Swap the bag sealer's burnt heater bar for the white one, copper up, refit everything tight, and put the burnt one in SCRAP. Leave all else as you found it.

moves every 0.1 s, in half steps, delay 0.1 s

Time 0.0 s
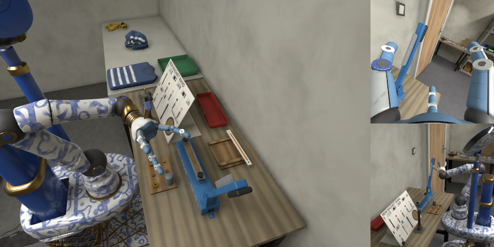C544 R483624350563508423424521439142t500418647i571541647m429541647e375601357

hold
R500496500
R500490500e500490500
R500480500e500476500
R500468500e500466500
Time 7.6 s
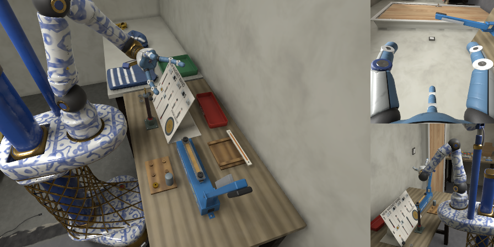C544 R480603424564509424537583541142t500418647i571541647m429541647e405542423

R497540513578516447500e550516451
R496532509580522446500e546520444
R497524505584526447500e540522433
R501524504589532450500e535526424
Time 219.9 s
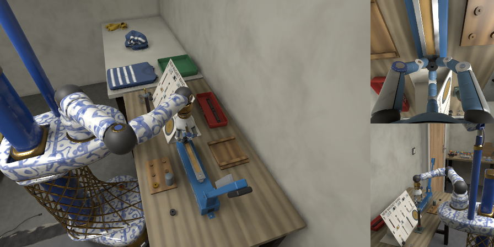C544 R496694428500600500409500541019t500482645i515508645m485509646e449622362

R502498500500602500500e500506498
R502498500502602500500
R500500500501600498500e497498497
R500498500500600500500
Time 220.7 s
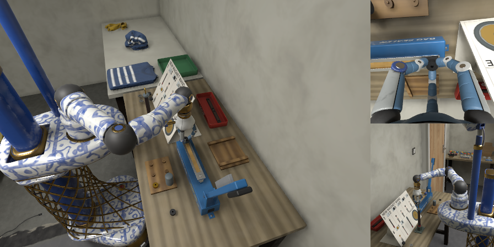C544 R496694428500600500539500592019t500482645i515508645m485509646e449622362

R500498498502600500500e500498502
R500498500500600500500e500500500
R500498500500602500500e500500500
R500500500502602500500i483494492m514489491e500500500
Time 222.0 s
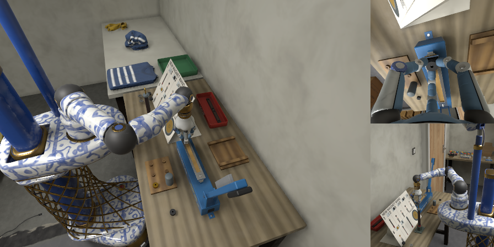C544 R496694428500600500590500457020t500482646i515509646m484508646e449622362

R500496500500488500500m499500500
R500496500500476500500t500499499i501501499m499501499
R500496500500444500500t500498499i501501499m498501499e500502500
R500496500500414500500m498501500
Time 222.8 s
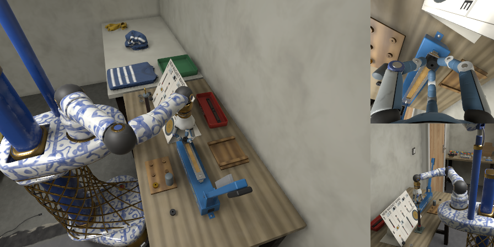C544 R496693428500600501593500536027t500478645i518511646m481510646e448621362

R500500500498398500500
R500500500500398500500t500499500i502501500e500502500
R500500500500398500500t500499500
R500498500498398500500e500500500
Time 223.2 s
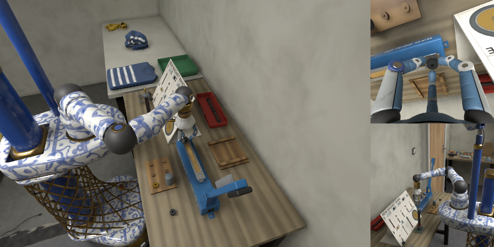C544 R496693428500600501540499592030t500477646i520512646m480512646e448622362

R498498500498398500500
R500500500500398500500e500504500
R500500500500400500500
R500500500500400500500e500500500
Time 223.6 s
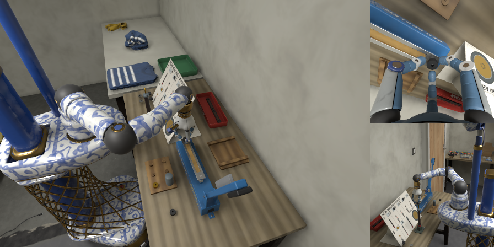C544 R496693428500600500464499593032t500476646i521512646m480512646e448622362

R500500500498398500500e500502500
R500500500498398500500e500502500
R500500500500398500500e500502500
R500500500500398500500e500502500
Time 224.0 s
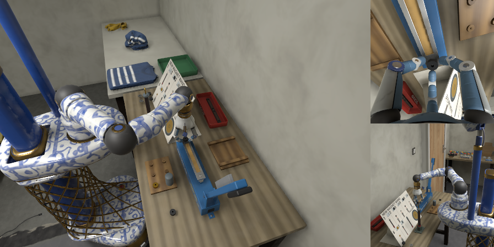C544 R496693428500600500409500541032t500476646i521512646m480512646e449622362

R500502500500398500500
R500502500500398500500e500502500
R500502500500398500500e500508498
R500502500500406500500
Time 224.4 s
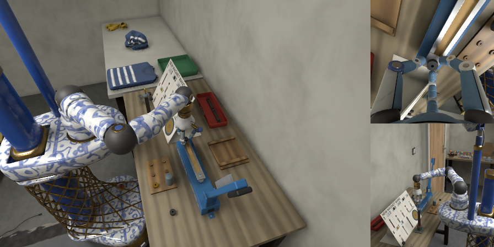C544 R496693428500600500407500464032t500476646i521512646m480512646e449622362

R498502500500442498500
hold
R500498500500498500500
hold
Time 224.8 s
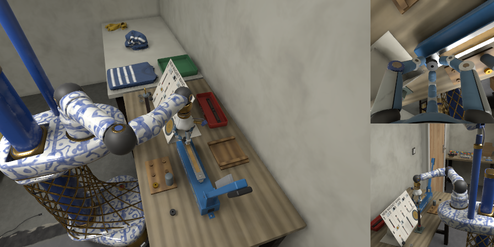C544 R496694428501600500432501427032t500476646i521512646m480512646e448622362

R500500500t500502500i498499500m502499500
Rt500504500i496498500m504498500
R500500500500502500500t500504500
R500500500500504500500t500504500i496498500m504498500
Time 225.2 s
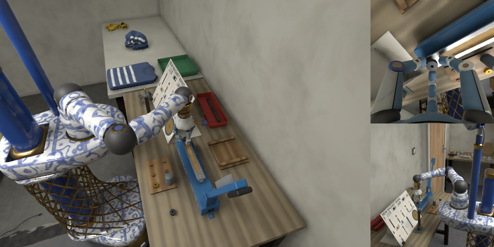C544 R496694428500600500432500427029t500478646i520511646m481511646e449622362

R500500500500506500500t500501500i500499500m500499500
R500500500500514500500t500503499i496497498m505497498
R500500500500528500500t500507497i491495495m509494495
R500500500500558500500t500505498i493496497m507495497e500502500
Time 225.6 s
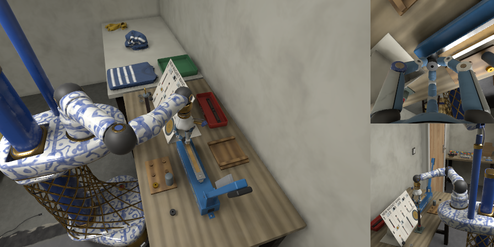C544 R496694428500600500427500432023t500480646i517510646m483510646e449621362

R500500500500586500500t500506497i492496496m508494496
R500498500502598500500t500507497i490496496m509493495e500504500
R500500500502602500500t500509496i488495495m511492494
R500500500500602500500t500510496i487494494m512491493e500500500
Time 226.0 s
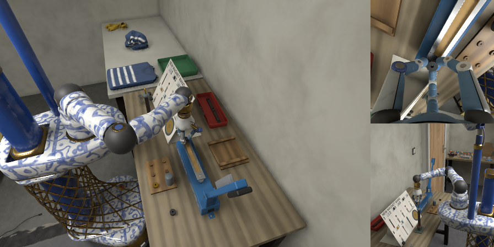C544 R496694428500600500402500483021t500482646i517508645m485510646e449622362

R500498500500600500500t500511495i485494493m514490492e503504503
R500498500500600500500t500511494i485493492m515490491
R500500500500602500500e500498500
R500498500500602500500e500504500
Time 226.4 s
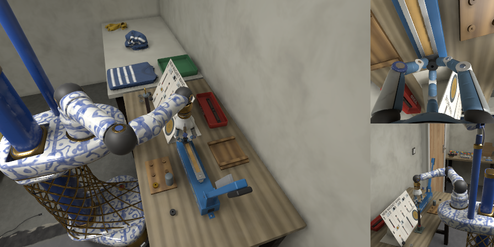C544 R496694428500600500418500557020t500482646i516508645m485510646e449622362

R500498500502600500500e500504500
R500498500502600500500e500500500
R500498500500602500500t500511495i484494492m513489492e500500500
R500498500500602500500e500500500
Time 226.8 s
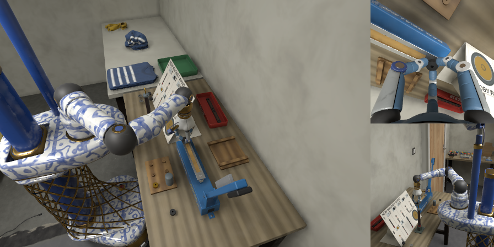C544 R496694428500600501481499598019t500482645i516508645m485510645e449622362

R500498500500600500500e500500500
R500498498500600500500e500502500
R500498498502602500500
R500498500502602500500e497500497
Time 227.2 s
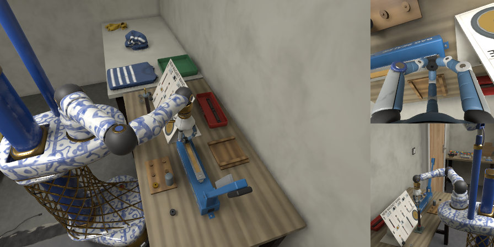C544 R496694428500600500547500588020t500482645i516508645m485509645e449623362

R500498500500600500500e500506498
R500498500500600500500
R500498500500602500500e500500500
R500498500500602500500
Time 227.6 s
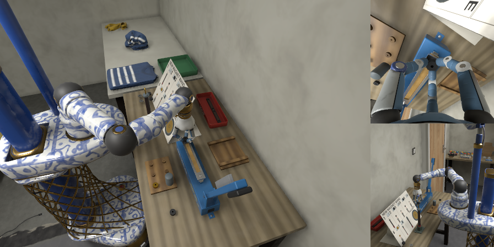C544 R496694428500600501598500521019t500482645i516508645m485509645e449622362

R500498500502594500500e497504497
R500498500501558498500
R500498500500520500500
hold
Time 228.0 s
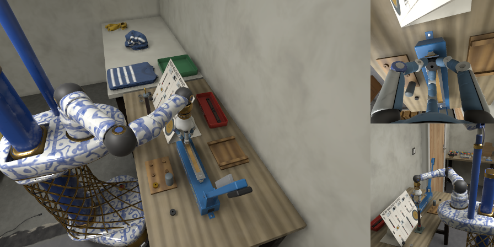C544 R496694428500600501591500459019t500482645i516508645m485509645e448623361

hold
R500496500500496498500t500506497i492497496m507495496
R500496500500494498500t500501500i499500500m501500500
R500494500500488500500t500499500i501500500m499501500
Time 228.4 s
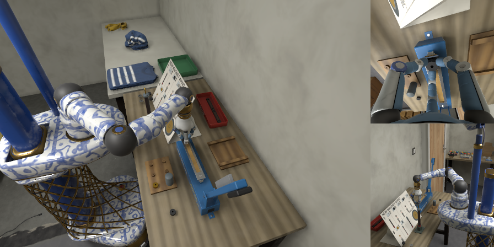C544 R496694428500600501591500458020t500482645i516508645m485509646e448623362

R500494500500476500500t500499500i501501500m499501500
R500496500500446500500t500498499i502501499m499501499e500502500
R500496500498414500500
R500498500498400500500m499500500e500498500
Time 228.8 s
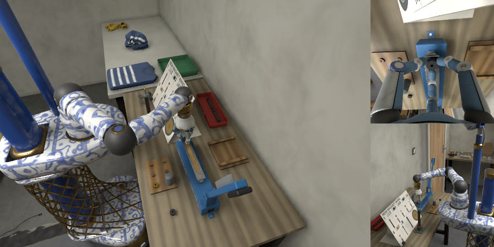C544 R496693428500600501598500480024t500479646i517509646m483510646e448623362

R500500500500398500500t500499501i502501501m498501501
R500500498500400502500t500498501i502502501m497501501e500502500
R500498500498400500500e502506501
R500500502498398500500
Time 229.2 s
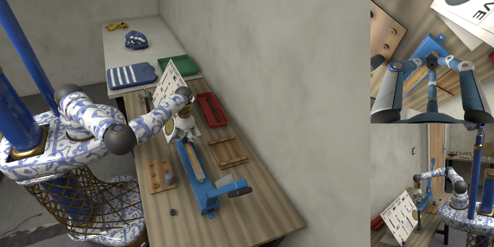C544 R496693427500600501584500554028t500478646i519510646m481511646e448622362

R498500500498398500500e500496500
R498500500500398500500e497504497
R500498500500398500500
R502500500498398500500e503498503
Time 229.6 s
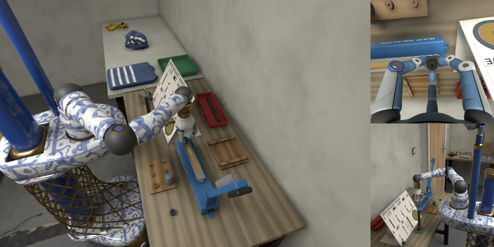C544 R496693428500600501521499598031t500477646i520512646m480512646e448622362

R500500500498398500500
R500498500500398500500e500504500
R500500500500400500500
R500502500500400500500e500500500
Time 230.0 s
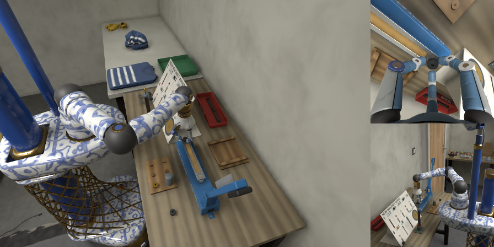C544 R496693428500600500446500584031t500477646i520512646m480512646e449622362

R500500500498398500500e500500500
R498500499498398500500e500500500
R498500500500398500500e497502497
R500502500500398500500
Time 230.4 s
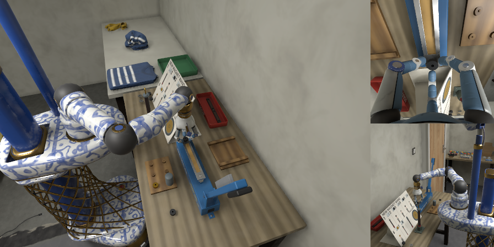C544 R496693428500600500403500522031t500477646i520512646m480512646e449622362

R500502500500398500500e500500500
R500502500500398500500e500506500
R500502500500406500500
R500502500500442500500
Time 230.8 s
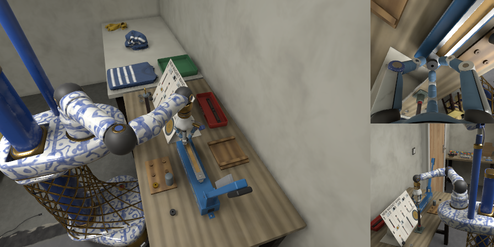C544 R496694428500600500415500447031t500477646i520512646m480512646e449622362

R500500500500480500500e500502500
hold
hold
R500500500500502498500t500502500i499499500m502499500
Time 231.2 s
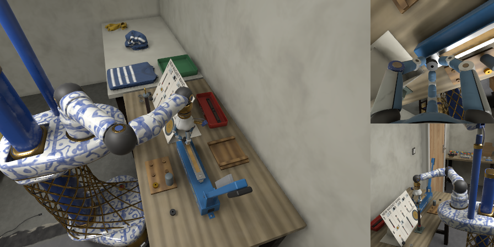C544 R496694428500600500432500427031t500477646i520512646m480512646e449622362

R500500500500504498500t500504500i497498500m504498500
R500498500500504500500
R500500500500506500500t500504500i497498500m504498500
R500500500500514500500i497498500
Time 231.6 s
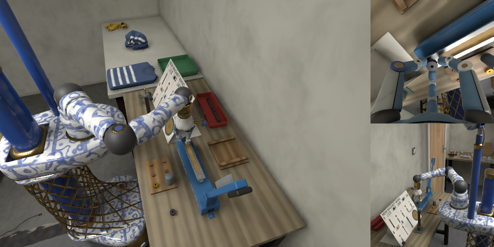C544 R496694428501600500431501428026t500479646i519511646m482510646e448622362

R500500500500528500500t500502499i497498499m504497498e500502500
R500500500500558500500t500505498i493497497m508495496e500504500
R500500500500586500500t500507497i491496496m509493495e500506498
R500500500502598500500t500508496i490496495m510492494
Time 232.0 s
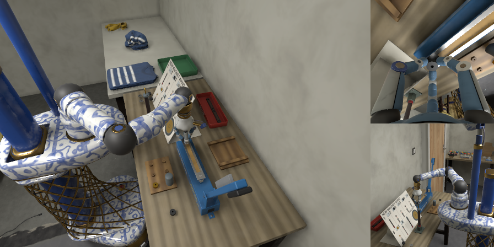C544 R496694428500600500415500448022t500481646i517509646m484510646e449622362

R500500500502602500500t500509496i488495494m511491494e500502500
R500498500500602500500t500509495i487494493m513490492
R500498500500600500500t500511495i485494493m514490492e500498500
R500498500500600500500i484493492m515489491e500502500
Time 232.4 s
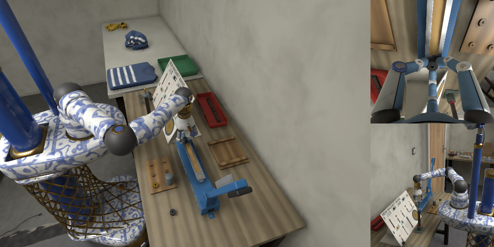C544 R496694428500600500402500522020t500482646i516508645m485510646e449622362

R500498500500602500500t500511495e500506498
R500498500500602500500i485494492
R500498500502602500500e500502500
R500498500502602500500
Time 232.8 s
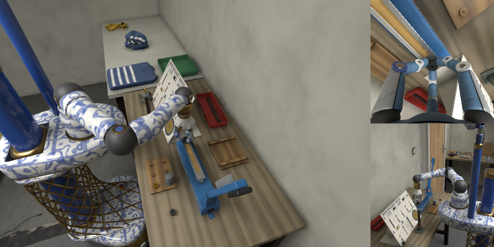C544 R496694428500600500446500584019t500482645i516508645m485510646e449623362

R500498500500600500500e500502498
R500498500500600500500
R500498500502602500500e497502497
R500498500502602500500i484494492m514488492
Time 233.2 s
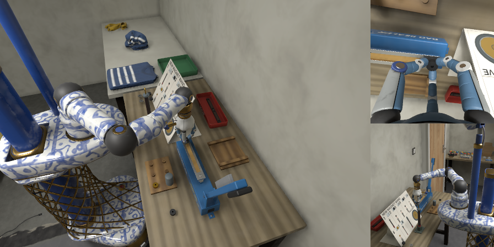C544 R496694428500600500520500598019t500482646i516508645m485510646e449623362

R500498500500600500500e500504498
R500498500500602500500
R500498500502602500500e500502498
R500498500502602500500
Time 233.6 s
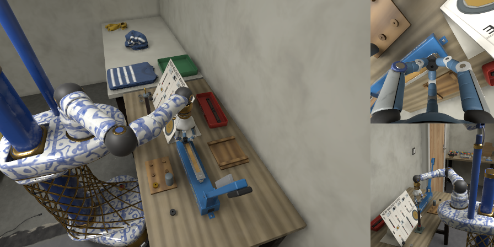C544 R496694428500600500583500556019t500482646i516508645m485509646e449623362

R500498500500602500500e500504498
R500498500500600500500
R500498500502594500500e500502498
R500498500502558500500
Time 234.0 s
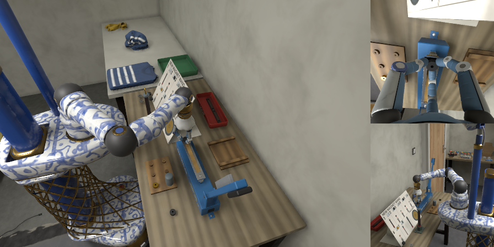C544 R496694428500600500598500481019t500482646i516508645m485509646e449624362

R500498500500520500500
Rt500509496i487496494m512490493
Rt500507497i490498496m509491494
Rt500506498i492498497m507493496
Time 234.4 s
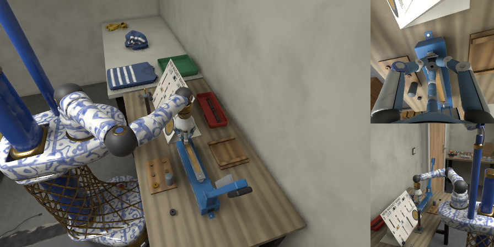C544 R496694428500600500590500456020t500482646i515508645m484509646e449624362

R500496500500496500500t500502499i497499499m503498499
R500496500500494500500t500500499i501500500m500501500
R500496500500488500500t500499500m500501500
R500496498500476500500t500499499i501501499m499501499e500502498
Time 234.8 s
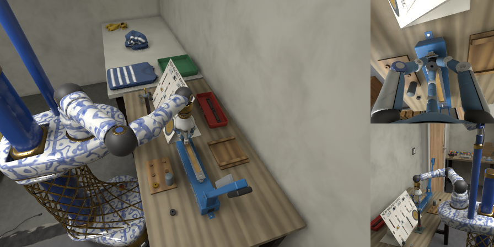C544 R496694428500600500591500458022t500481646i516509646m483509647e449624362

R500496498500446500500t500498499i502501499m499501499
R500496500500414500500t500498500m498501500e500500498
R500498500500400500500
R500500500500398500500i501501501m498501500e500500500
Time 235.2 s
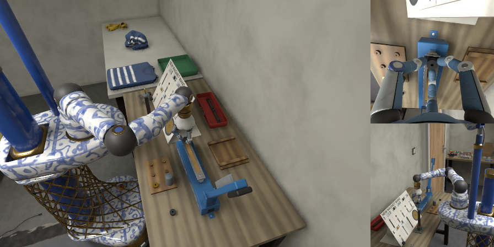C544 R496693427500600501599500488025t500479645i518510645m482510646e448623362

R500500500498398500500t500499500i502501501m498501500
R500500500498398500500t500499500e502502501
R500500502500398500500
R500500500500398500500t500499501i501501501e500502500
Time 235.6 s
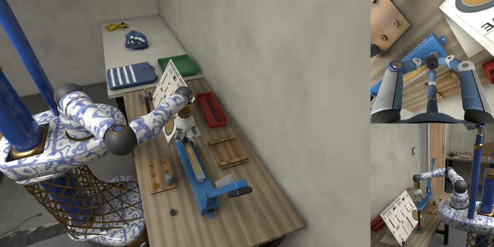C544 R496693428500600500572500569030t500477646i520511646m480512646e449623362

R498498500498398500500
R500498500498400500500e500500498
R500500500500398500500
R500500500500398500500e500502500
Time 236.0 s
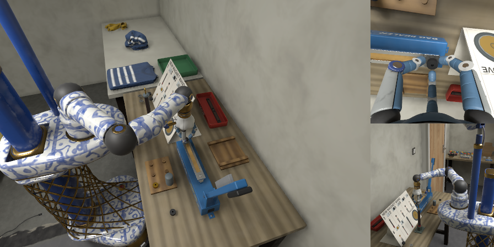C544 R496693428500600500503500600032t500476647i521512647m480512646e449623362

R500500500498398500500
R500500500498398500500e500496500
R500498500500398500500e497502497
R500498500500398500500
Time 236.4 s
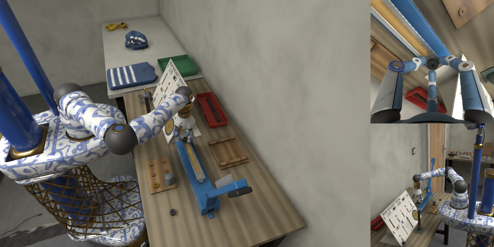C544 R496693428500600500431500573032t500476647i521512647m480512646e449622362

R500500500500398500500e500500500
R500502500498398500500
R500502500498398500500e500504498
R498502500500398500500
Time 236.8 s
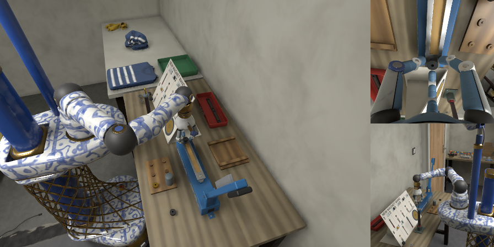C544 R496693428500600500400500503032t500476647i521512647m480512646e449622362

R500504498500398500500e497504497
R500502500500406500500
R500500500500442500500
hold
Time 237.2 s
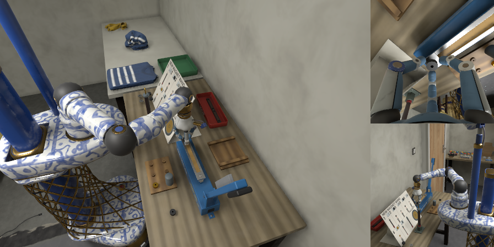C544 R496694428500600500421500439032t500476647i521512647m480512646e449622362

R500500500
R500500500500500500500
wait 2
R500500500500502500500t500504500i497498500m502499500
Rt500506500i495497500m504498500
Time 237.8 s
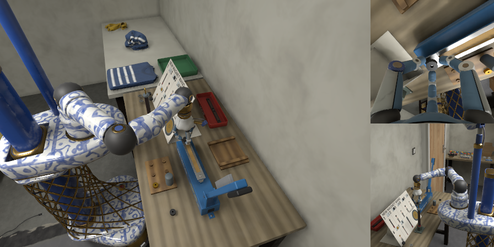C544 R496694428500600500432500427032t500476647i521512647m480512646e449622362

R500500500500504500500t500506500
R500500500500506500500t500504500i495497500m504498500
R500500500500514500500t500505497i494497497m506497497e500506500
R500500500500528500500t500515492i483490489m517490490
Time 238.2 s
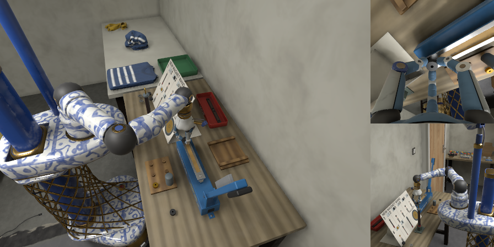C544 R496694428500600500430500429023t500481647i517510647m483510647e449622362

R500500500500558500500t500522487i474485481m525484482e500502500
R500498500500586500500m525484483e500500500
R500496500500598500500t500524487i472485480m527483480e500504498
R500498500500602500500t500524486i471484479m528482479
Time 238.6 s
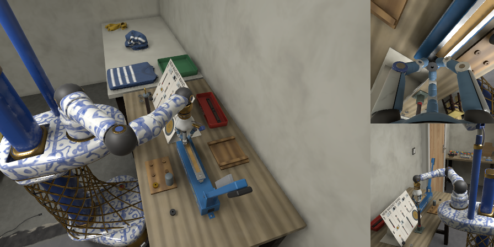C544 R496694428500600500407500464019t500483646i515508645m485510645e449623362

R500498500500602500500e500502498
R498496500500602500500i471483478
R500496500500600500500e500498500
R500496502500600498500e500504498
